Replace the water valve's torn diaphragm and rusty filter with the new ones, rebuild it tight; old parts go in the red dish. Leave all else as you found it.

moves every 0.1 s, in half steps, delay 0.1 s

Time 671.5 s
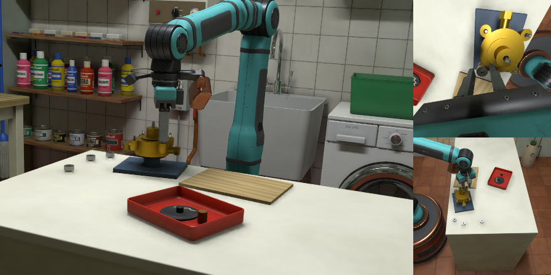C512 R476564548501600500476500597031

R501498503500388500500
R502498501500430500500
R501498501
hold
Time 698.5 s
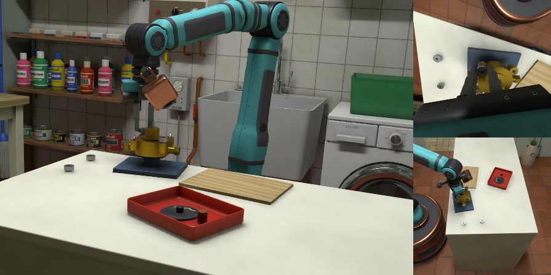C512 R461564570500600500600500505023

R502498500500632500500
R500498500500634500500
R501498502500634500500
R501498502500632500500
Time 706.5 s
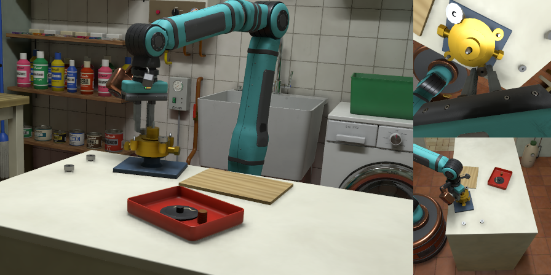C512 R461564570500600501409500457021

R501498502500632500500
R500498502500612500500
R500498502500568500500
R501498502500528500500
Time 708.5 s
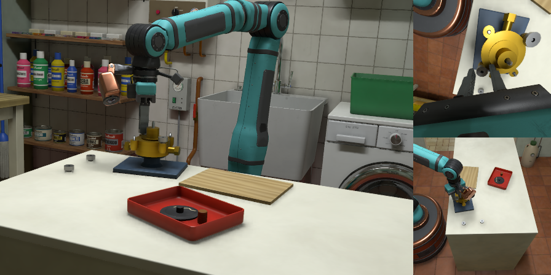C512 R461564570500600500530501405031

R502498501500368500500
R502498501500368500500
R500498500500368500500
R501498502499370498500
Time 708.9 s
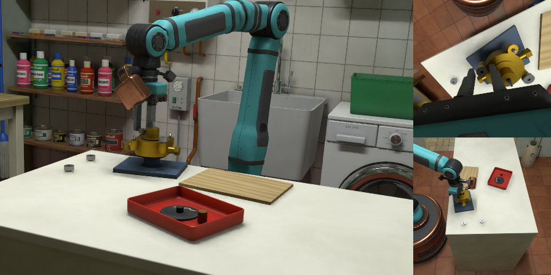C512 R461564570500600500590500456031

R501498502499368498500
R500498502500368500500
R500498502500368500500
R502498501500370500500
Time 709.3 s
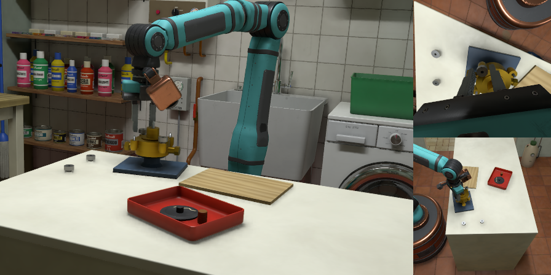C512 R461564570500600500597500526031

R502498501500368500500
R502498501500368500500
R501498502500368500500
R501498502500370500500
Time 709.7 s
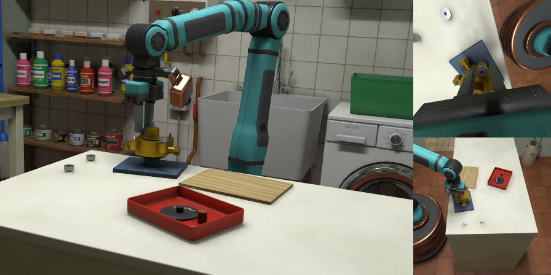C512 R461564570500600500539500592031

R501498502500368500500
R500498502502368500500
R502498500502388500500
R502498501502432501500
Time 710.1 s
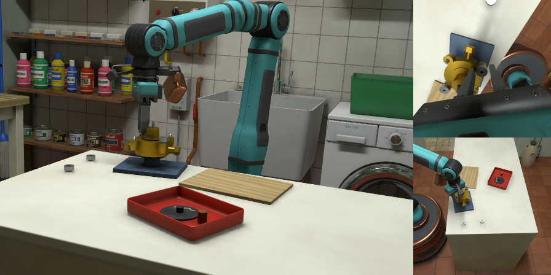C512 R461564570500600500460500592031

R502498501500472500500
hold
hold
hold
R502496501500546500484
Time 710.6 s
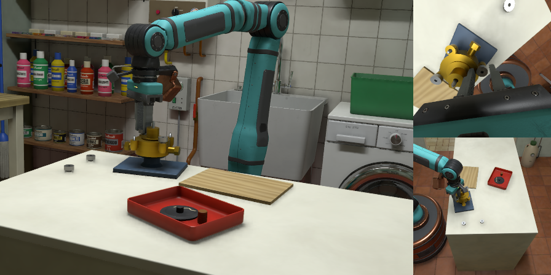C512 R461565570500600500442500582031

R502498501500590500500
R502498501500624500500
R502498501500630500500
R502498502500632500500
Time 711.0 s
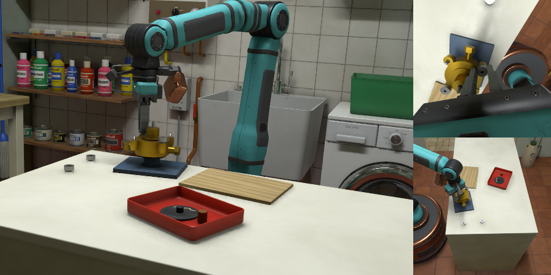C512 R461564570501600500471500596023

R502498502500632500500
R502498502500632500504
R501498502500632500500
R501498502500632500500
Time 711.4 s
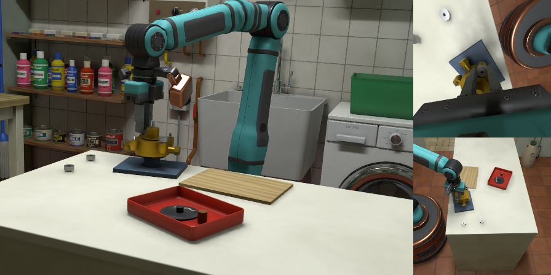C512 R461564570500600500550500587022

R501498501500632500500
R502498501500630500500
R502498501500630500500
R502498500500630500500
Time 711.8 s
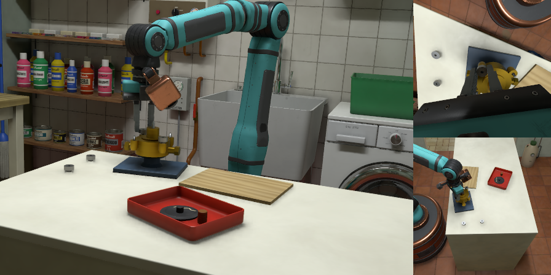C512 R461565570500600500599500514023

R500498502500632500500
R501498502500632500500
R501498502500632500500
R501498502500632500500
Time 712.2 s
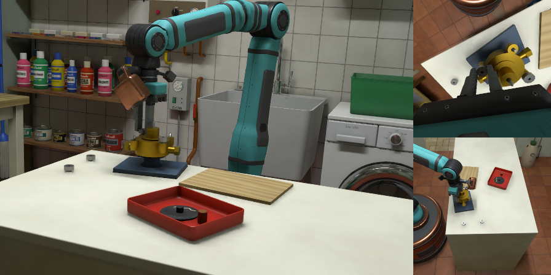C512 R461565570500600500584500446023

R502498501500632500500
R502498501500632500500
R501498502500630500500
R500498502500630500500
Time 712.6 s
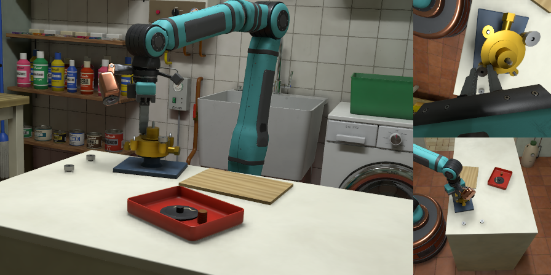C512 R461565570500600500509500400023

R500498502500630500500
R501498502500632500500
R501498502500630500500
R501498502502614499500
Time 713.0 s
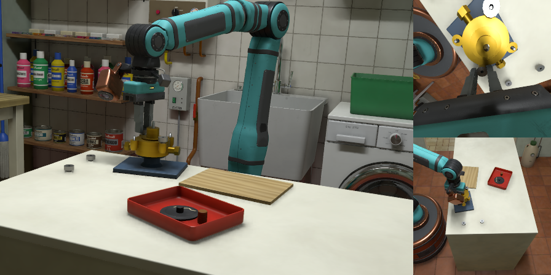C512 R461565570500600500434500425022

R502498501501592498500
R502498501500560500500
R502498501500532500500
hold
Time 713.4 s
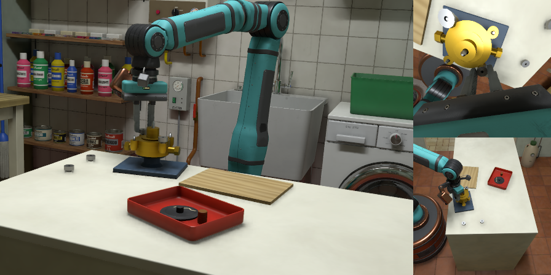C512 R461565570500600500404500473023

hold
hold
R501498502500502500512
hold
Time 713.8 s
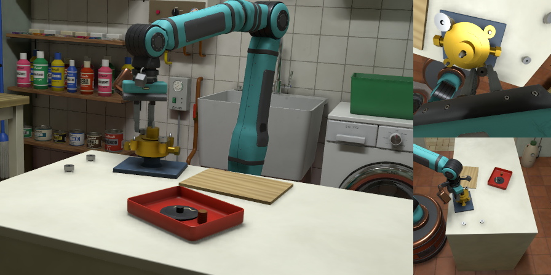C512 R461565570500600500403500478023

hold
hold
R500492500500496500500
R500474500500486500500
R494458501500466500500
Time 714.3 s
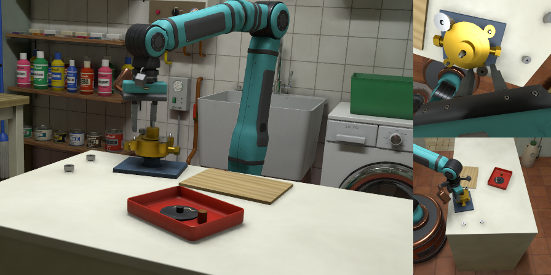C512 R461564570500600500402500478035

R472450503500432500500
R448452505500404500500
R419468506500390500500
R397484507500390500500
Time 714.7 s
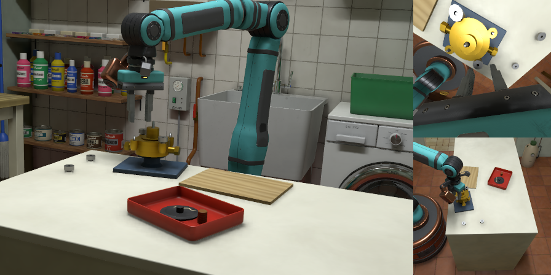C512 R457557570500600500416500446035

R386510508500390500500
R383536509498386501500
R396566510498382501500
R423592508499378503500
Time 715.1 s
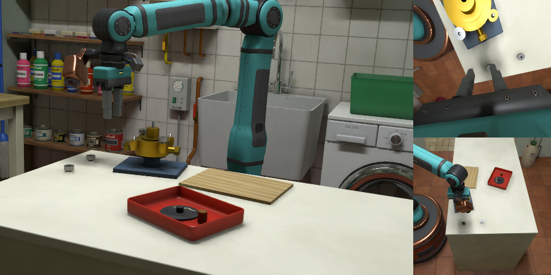C512 R440556571501600501461501408035

R452604504500374502500
R478592503500370502500
R494568500499376502500
R499534502497416501500
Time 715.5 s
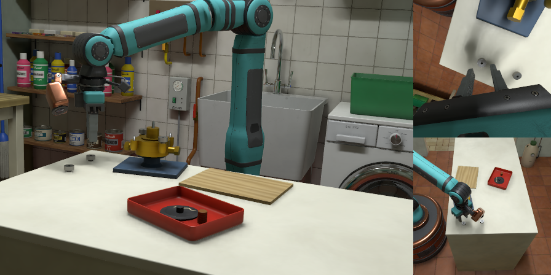C512 R427574572500600501544500410035

R502512501
R501500501500490500500
hold
hold
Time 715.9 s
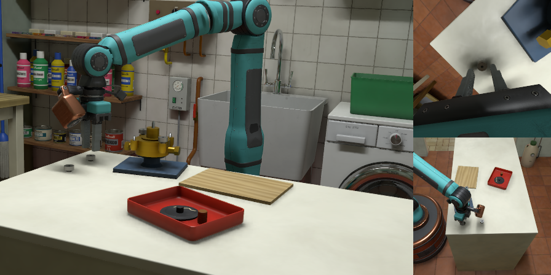C512 R426579572500600500574500433035

R501510501
R501522501
R501530501
R501528501
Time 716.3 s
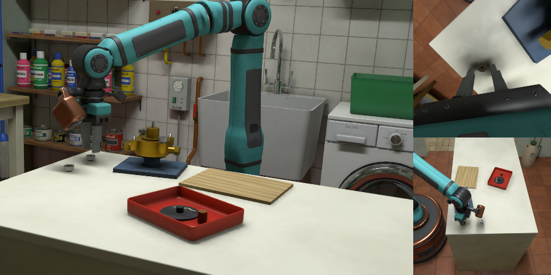C512 R426581572500600500574500433035

R503518500
hold
hold
hold
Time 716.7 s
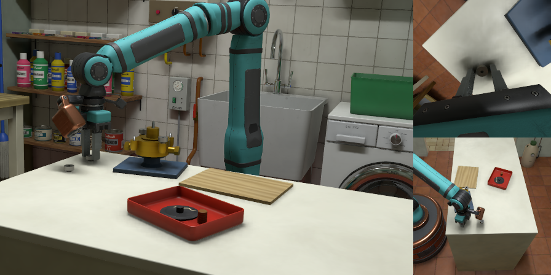C512 R426585572500600500574500433035

R501496501500500500465
hold
hold
R501498501
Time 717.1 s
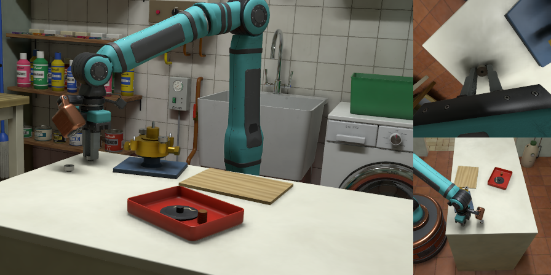C512 R426585572500600500574500433023

R501496501500498500500
R501484501500488500500
R503464500500472500500
R506432500498438501500
R510404500500408500500
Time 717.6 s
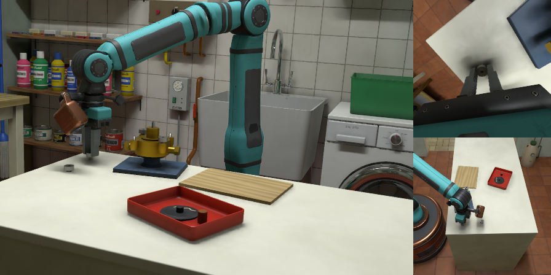C512 R426581572500600500581500441023

R519382500500386500500
R531370497500380500500
R556376495500380498500
R584392492500380498500
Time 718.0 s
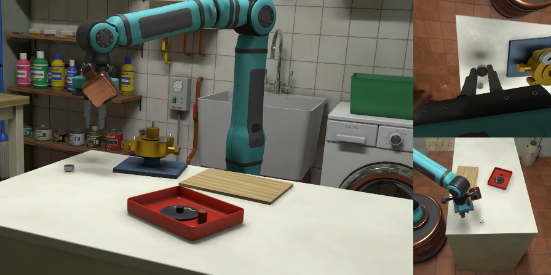C512 R430561571499600500600501505023

R611426490500380498500
R631460488500380500500
R641486486500380500500
R645496486501380498500
